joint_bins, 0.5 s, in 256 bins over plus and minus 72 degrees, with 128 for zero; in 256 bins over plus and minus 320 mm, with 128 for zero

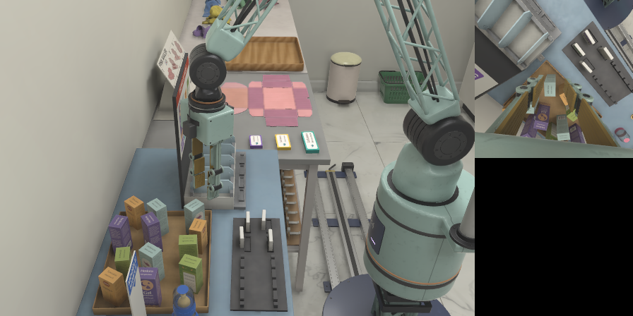R joints -7 24 121 2 32 -33, 649 84 154, 4 2 -100, -63 77 -1, 52. Torso joints 63. Camera 556 1067 914, 1 -83 -56, -100 -1 0

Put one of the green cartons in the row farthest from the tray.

118 134 117 142 133 56 75 128
